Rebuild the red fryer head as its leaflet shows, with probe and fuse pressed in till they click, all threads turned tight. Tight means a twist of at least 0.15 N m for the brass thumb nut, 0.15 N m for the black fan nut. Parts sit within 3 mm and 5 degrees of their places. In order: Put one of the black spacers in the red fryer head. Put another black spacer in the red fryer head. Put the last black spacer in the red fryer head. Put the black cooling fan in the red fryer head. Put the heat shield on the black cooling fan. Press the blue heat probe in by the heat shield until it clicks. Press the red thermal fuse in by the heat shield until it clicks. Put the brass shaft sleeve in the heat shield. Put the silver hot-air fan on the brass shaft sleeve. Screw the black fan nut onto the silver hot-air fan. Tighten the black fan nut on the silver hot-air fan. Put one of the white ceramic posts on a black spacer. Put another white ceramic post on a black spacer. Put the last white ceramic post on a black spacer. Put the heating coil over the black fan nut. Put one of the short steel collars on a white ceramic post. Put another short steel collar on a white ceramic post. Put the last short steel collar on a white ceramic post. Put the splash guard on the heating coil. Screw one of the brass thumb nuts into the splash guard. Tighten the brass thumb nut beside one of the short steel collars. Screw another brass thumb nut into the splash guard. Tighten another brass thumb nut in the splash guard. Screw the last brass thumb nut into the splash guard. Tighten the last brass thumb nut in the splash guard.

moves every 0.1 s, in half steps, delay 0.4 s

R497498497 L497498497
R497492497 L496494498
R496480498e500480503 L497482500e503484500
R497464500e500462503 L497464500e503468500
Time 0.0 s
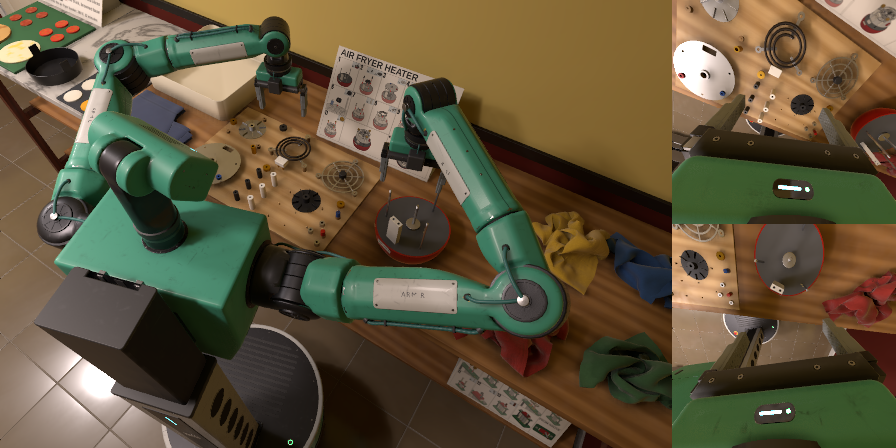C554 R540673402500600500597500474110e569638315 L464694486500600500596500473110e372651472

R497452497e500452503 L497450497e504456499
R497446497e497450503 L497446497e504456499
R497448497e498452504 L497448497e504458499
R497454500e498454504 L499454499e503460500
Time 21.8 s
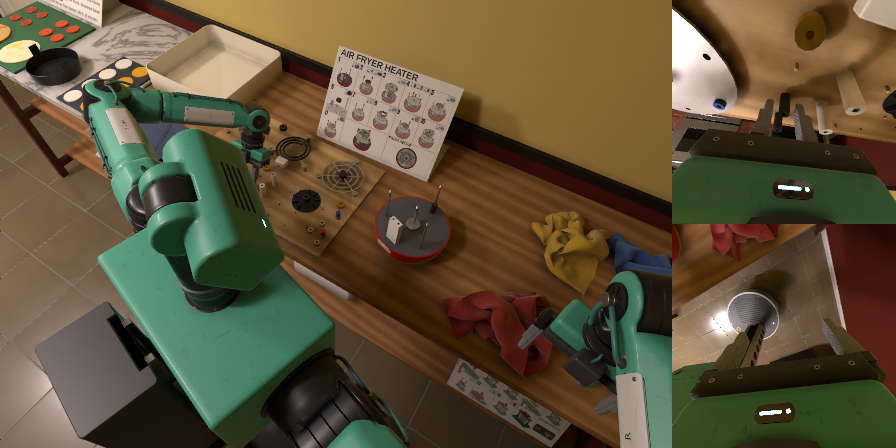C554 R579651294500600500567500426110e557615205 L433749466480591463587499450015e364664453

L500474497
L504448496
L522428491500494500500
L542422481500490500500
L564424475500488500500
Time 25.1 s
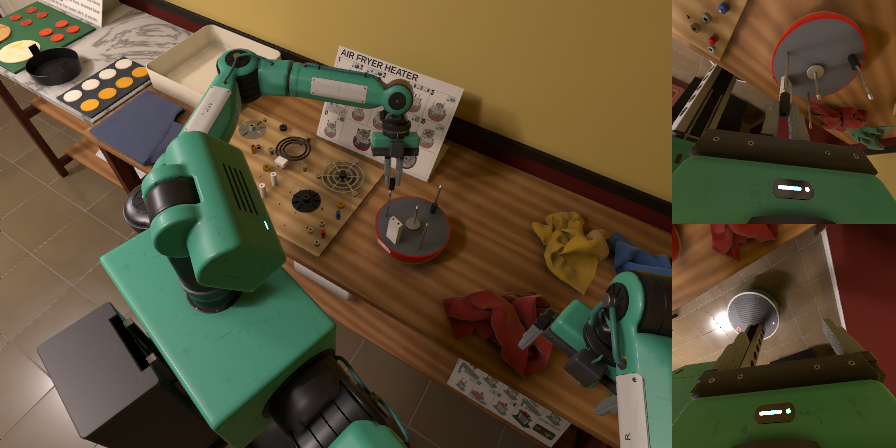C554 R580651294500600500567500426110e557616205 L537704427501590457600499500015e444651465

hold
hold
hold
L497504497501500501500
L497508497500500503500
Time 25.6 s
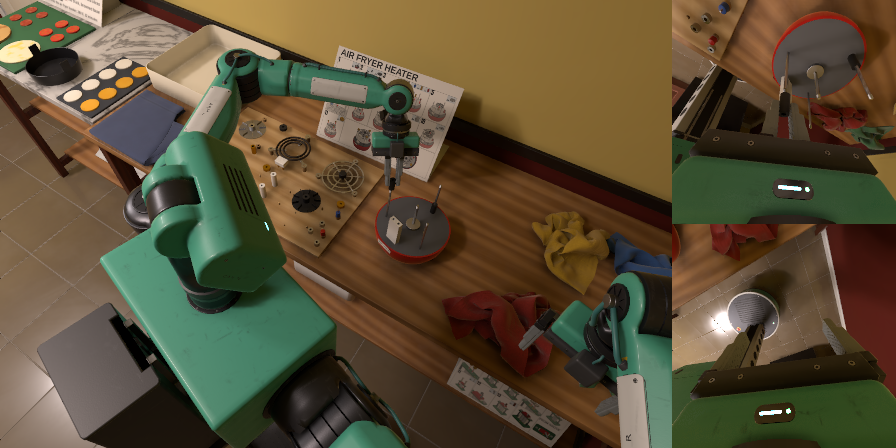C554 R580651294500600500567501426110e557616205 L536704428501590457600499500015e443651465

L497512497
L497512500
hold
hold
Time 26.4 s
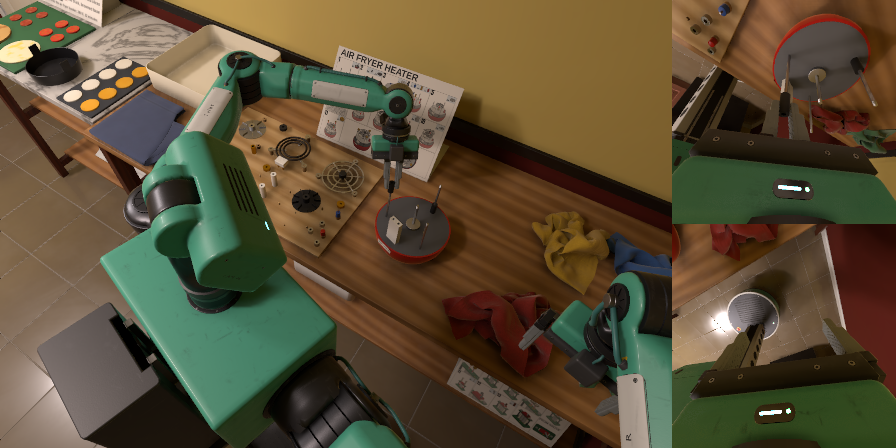C554 R580651294500600500567501426110e557616205 L536707427500590457600500500015e444652465

L497562500
L496582498e510534499
L497584500
L497580500
L496572498
L496552498
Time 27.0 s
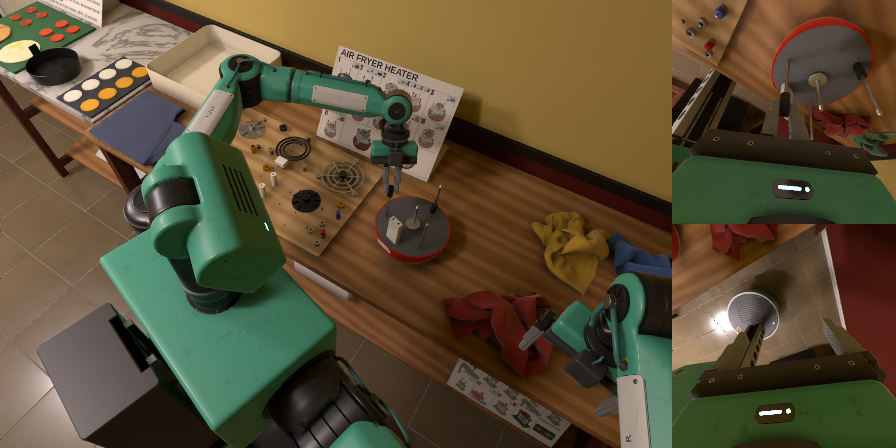C554 R580651294500600500567501426110e557616205 L536715427500590457600500500015e445657465

L497534500
L497516500
hold
hold
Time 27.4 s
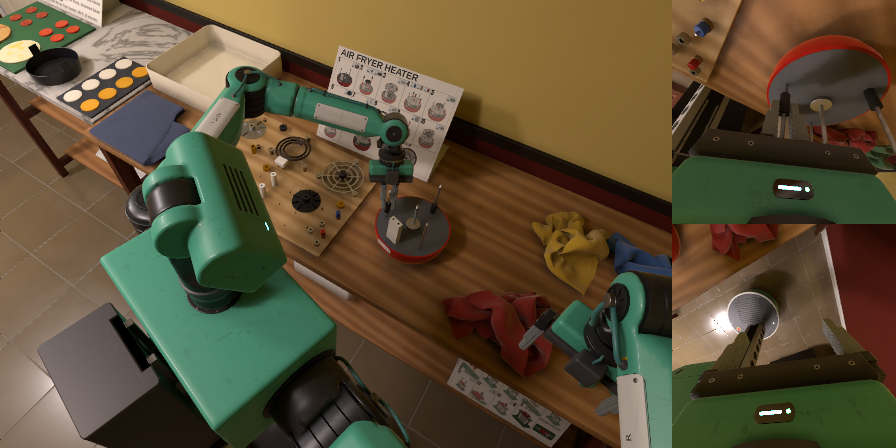C554 R580651294500600500567501426110e557616205 L536731427500590457600500500015e446664465

hold
L496502498500500500513
hold
hold
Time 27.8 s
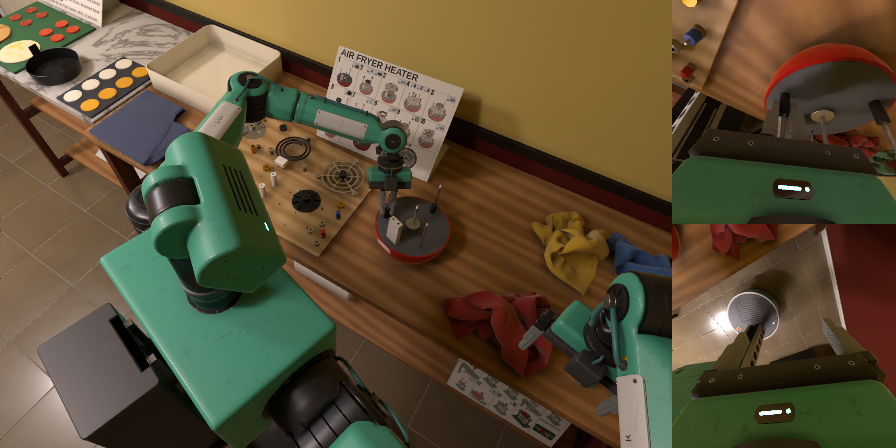C554 R580651294500600500567501426110e557616205 L536734427500590457600500500015e446666465

hold
hold
hold
hold
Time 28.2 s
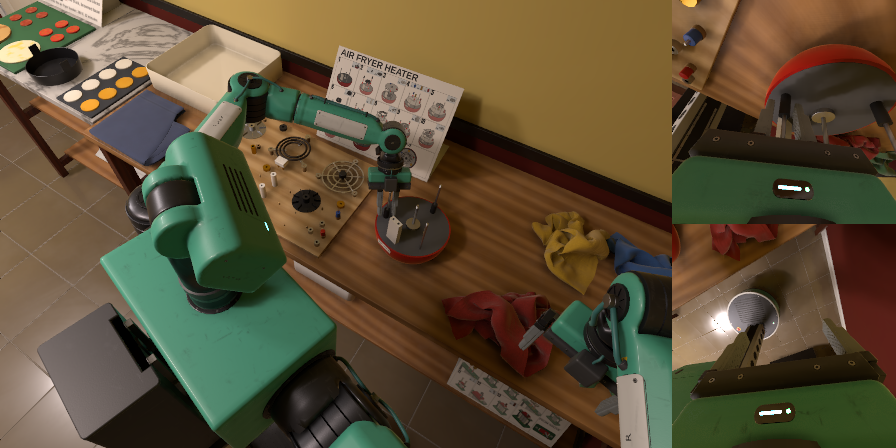C554 R580651294500600500567501426110e557616205 L536735427500590457600500500028e446666465

hold
hold
hold
L500498500
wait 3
L496462498
L497424500e497460503
L497398500e499446501
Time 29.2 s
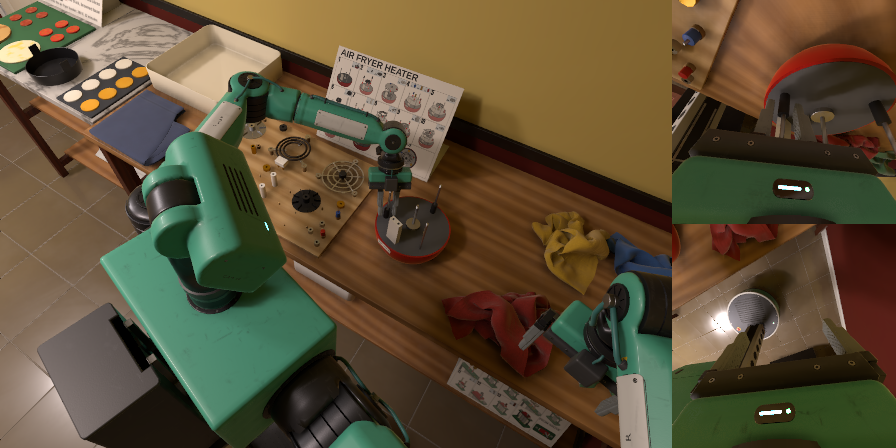C554 R580651294500600500567501426110e557616205 L537735427500590457600500500028e446666465

L496394498
L494404500
L487424503500502500500
L463450509500506500500
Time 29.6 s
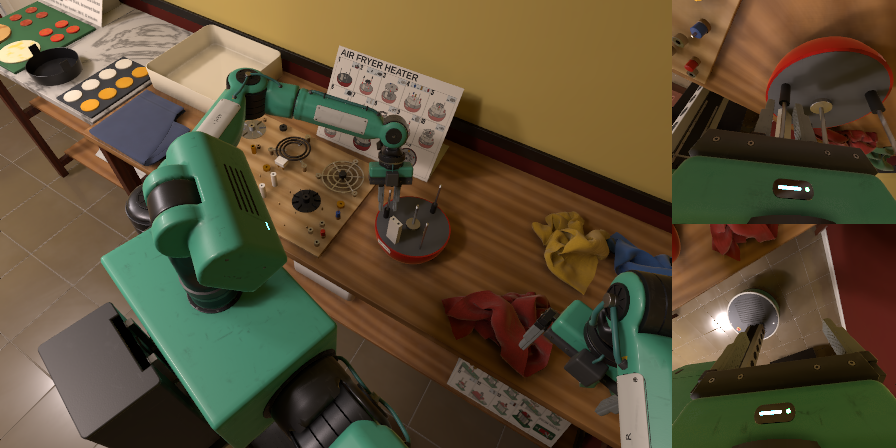C554 R580651294500600500567501426110e557616205 L537725427500590457600500500028e445659465

L435472515500508500500
L408490520500512500500e426492513
L392500523500514500500
L387508526500514500500
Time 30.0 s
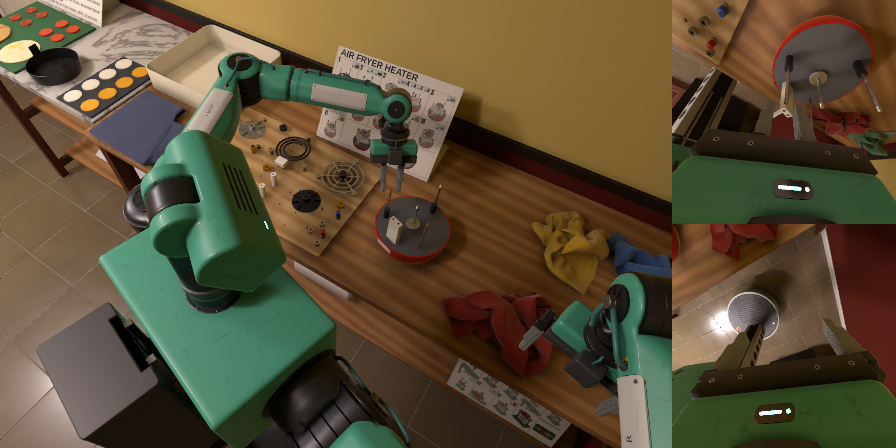C554 R580651294500600500567501426110e557615205 L535707428500591458600500499028e441652466

L387514526499514501504
L387520526499514501500
L389522526500514500500
L389524526500514500500e404512489
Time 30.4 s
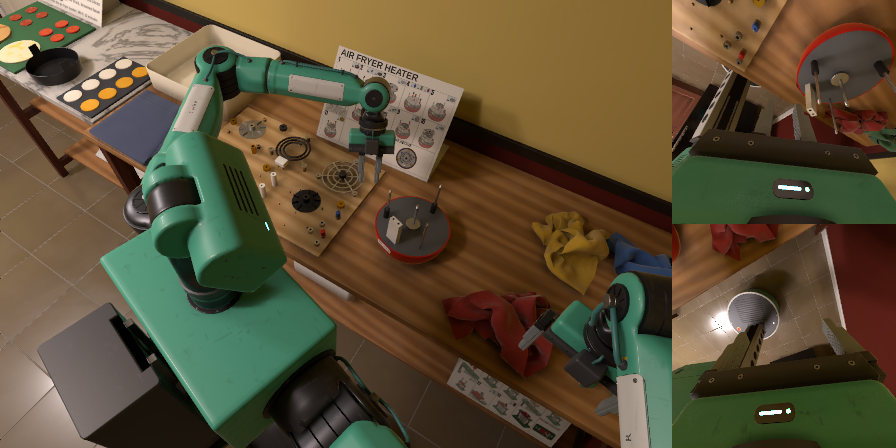C554 R579651294499600500567501426110e557616205 L516705432496591458600500491028e423652468

L388526525500514500500e407510483
L388526525501514501500e408508478
L391528525500514503500
L394530525499514501500
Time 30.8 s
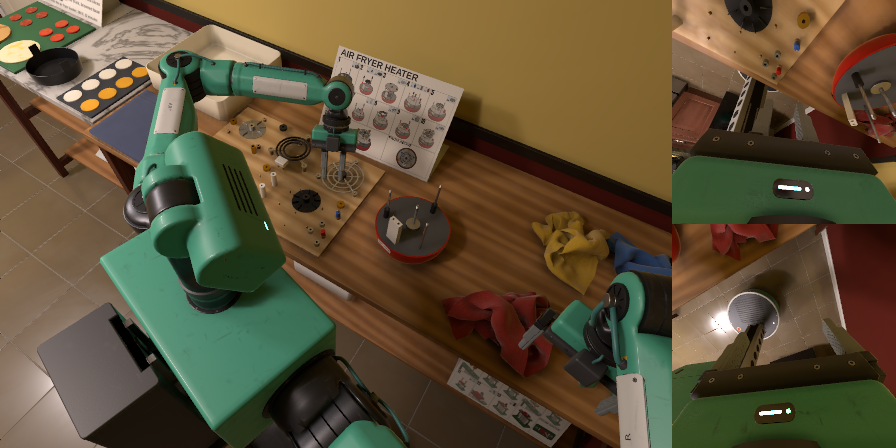C554 R579651294499600500567501426110e557616205 L493709438493591458598499481032e401655467

L392532526500516500500
L391534525501516501500
L392536523501514501500
L395540524500514500500e426504456
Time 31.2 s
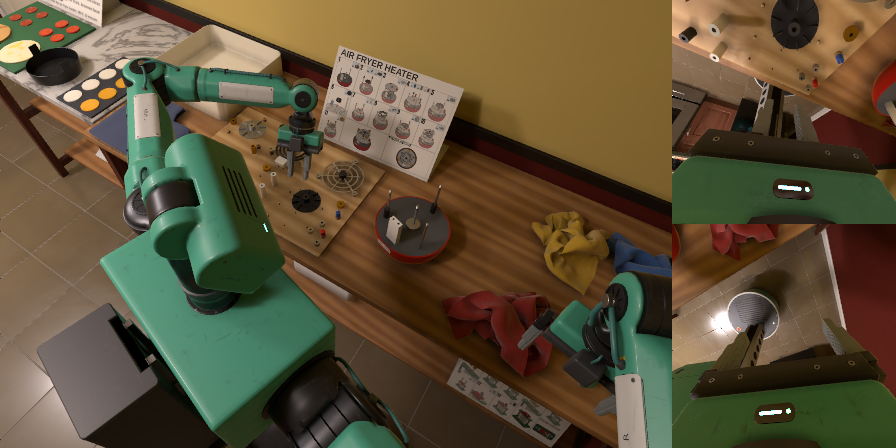C554 R579651294500600500567501426110e557616206 L470715443488590459596500471032e381658462

L397542522500514500500
L401546521501514501500
L410552519501512501500
L435552515500510500500
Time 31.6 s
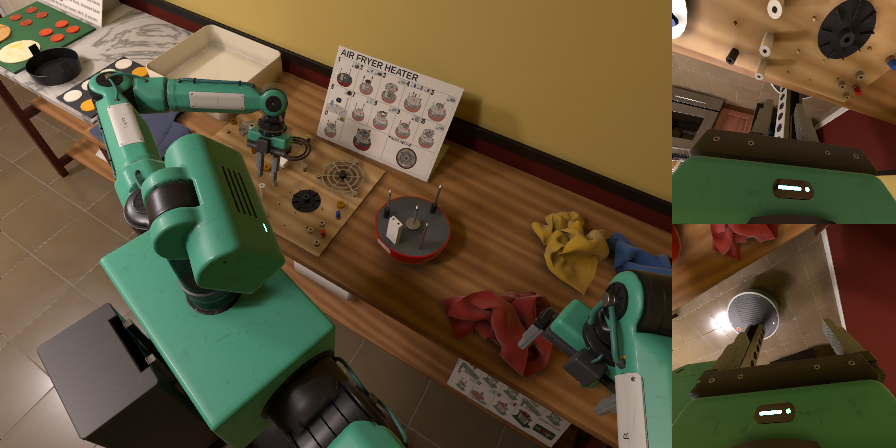C554 R579651294500600500567501426110e557616205 L447723449484591461592499461032e363661453

L463548509500508500500
L484530503
hold
L499498499
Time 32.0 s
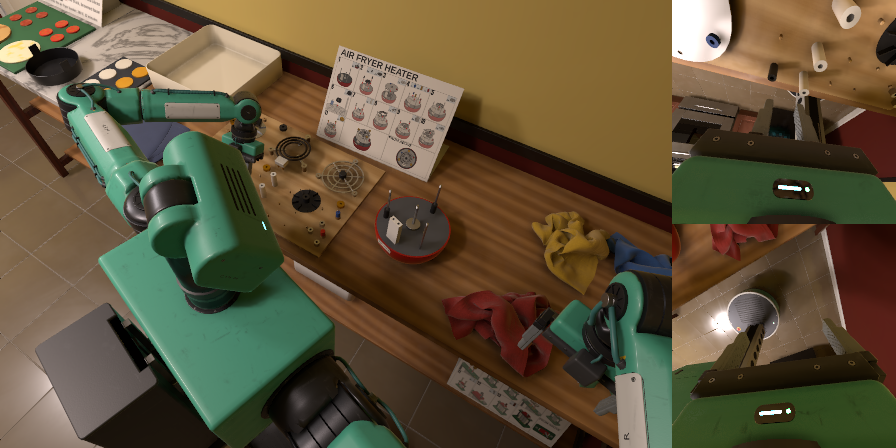C554 R579651294500600500567500426110e557615205 L428734454481591462588499453032e353662444

hold
hold
hold
L501498499
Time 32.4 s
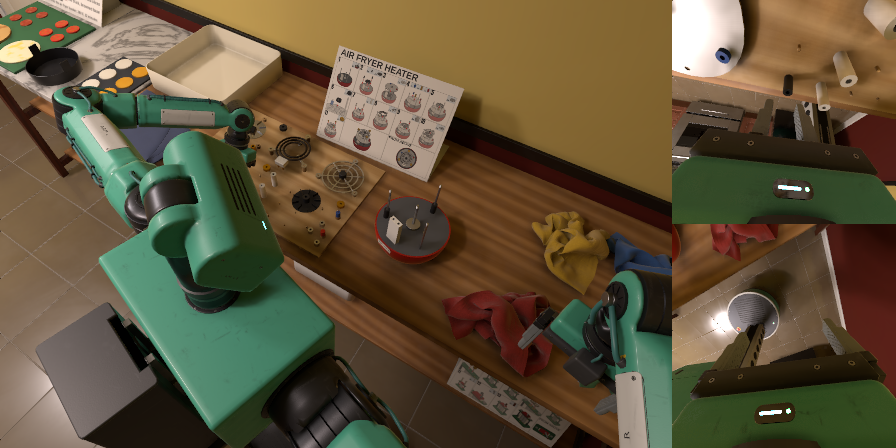C554 R579651294500600500567500426110e557615206 L424739455480590463587499450032e352662444

L503498497
hold
hold
hold
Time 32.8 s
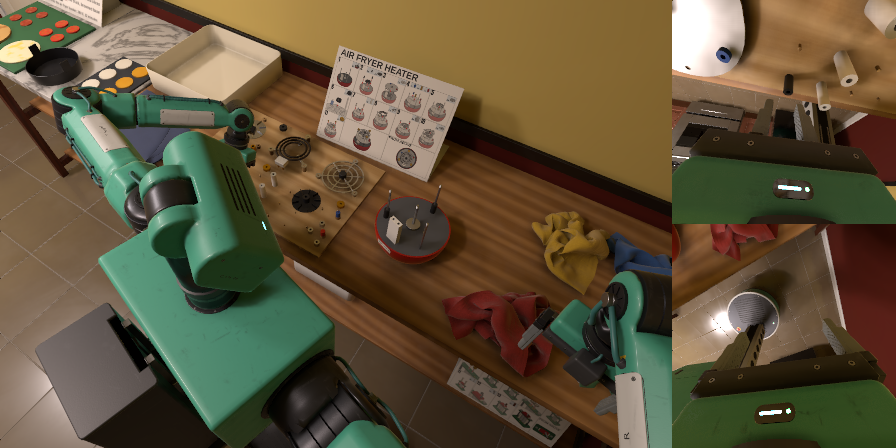C554 R579651294500600500567500426110e557615205 L424739455480591463587499450032e352662444

L500516497
L501534499
L501538499
L500530500
L499526499
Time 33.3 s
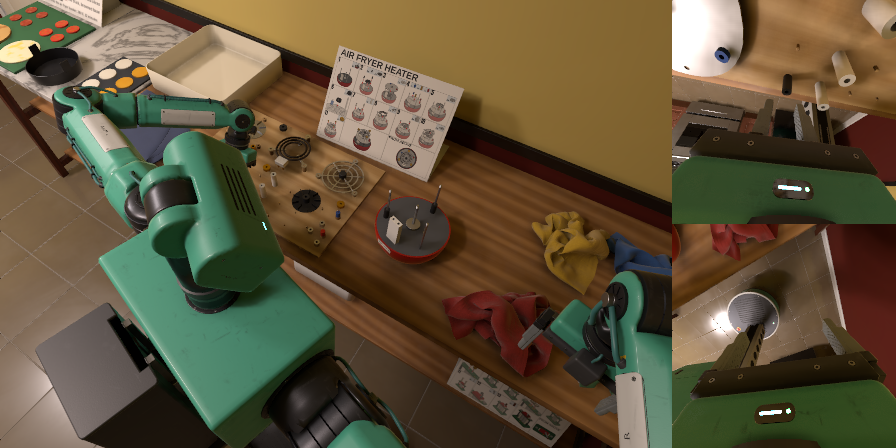C554 R579651294500600500567500426110e557615205 L425739455480591463587499450032e353662445

L499522499
L500514497
hold
hold
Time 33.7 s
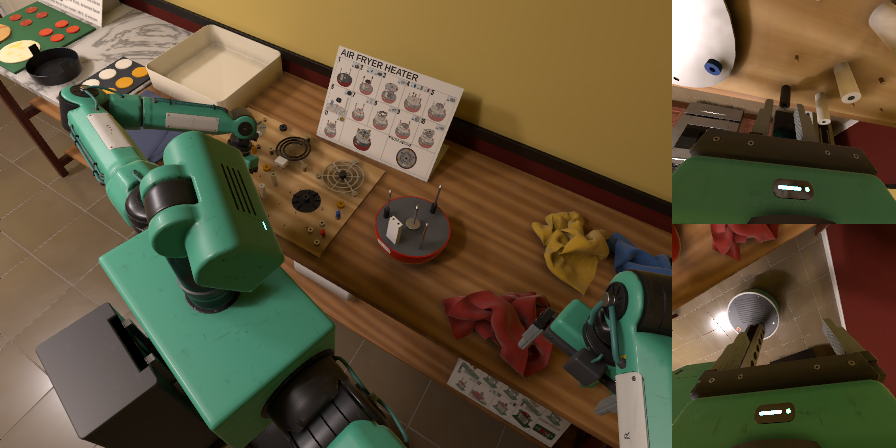C554 R579651294500600500567500426110e557615205 L425747455479590463587499450032e355662447

L499498499500500500468
hold
hold
L499498499
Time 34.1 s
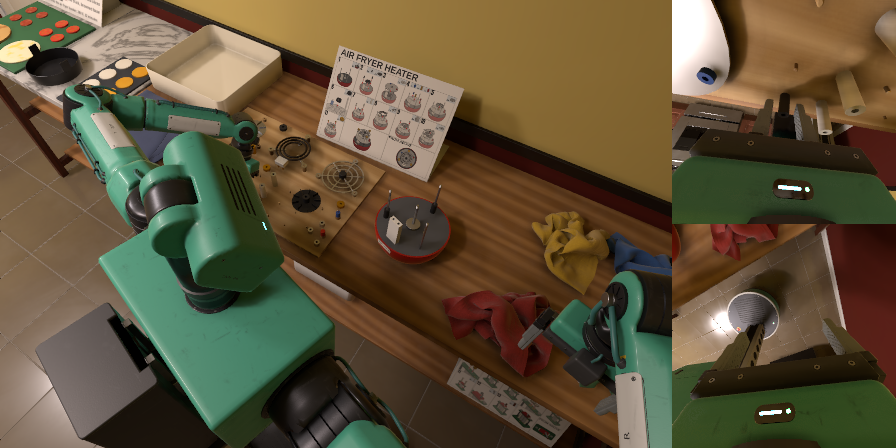C554 R579651294500600500567500426110e557615205 L425750454480591463587499450032e356663447

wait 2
L500472497
L504442496500502500500
L522420489500506500500
L544414480500512500500
